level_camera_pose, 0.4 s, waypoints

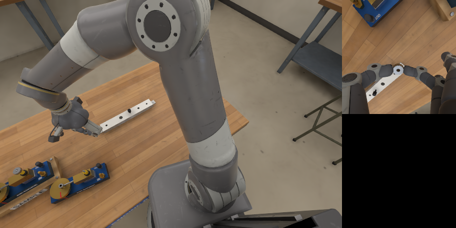R -339 608 298, 0 100 1, -97 0 25, 19, tips 0 -24 158, 30 100 174, 0 19 160, -30 100 174. Base. Camera 720, 0 85 53, 100 0 0
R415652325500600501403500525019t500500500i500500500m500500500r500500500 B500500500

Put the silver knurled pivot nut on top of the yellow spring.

R419648298500600500403500524004t500503499i500501500m500495498
